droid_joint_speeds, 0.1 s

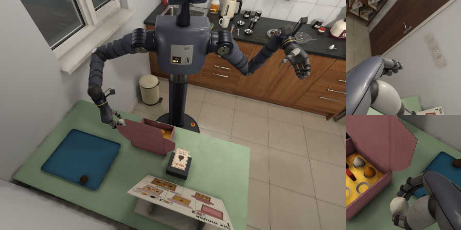R joints -31 62 21 116 81 -57 14, 382 -363 133, -17 42 -89, 98 7 -16, 31, tips 15 22 124, 24 67 126, 7 69 125, -10 41 58, -22 41 53. L joints -16 43 90 131 83 -91 92, 310 510 502, 85 -50 -18, -45 -86 25, 96, tips 15 12 123, 21 -106 124, 4 -106 125, -13 -107 122, -28 -104 102. Torso joints 832. Base. Camera 934 -46 970, -59 1 -81, -2 100 2

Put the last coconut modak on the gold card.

[0.47, 0.00, -0.78, 0.39, -0.03, 0.17, -0.51, 0.83, 0.000, 0.000, 0.000, 0.000, 0.000, 0.000, 0.000, 0.000, 0.000, 0.000, 0.000, 0.000, 0.000, 0.000, 0.000, 0.00, 0.00, 0.00, 0.00, 0.00, 0.00, 0.00, 0.00, 0.000, 0.000, 0.000, 0.000, 0.000, 0.000, 0.000, 0.000, 0.000, 0.000, 0.000, 0.000, 0.000, 0.000, 0.000, -0.001, 0.000, 0.000, 0.00]
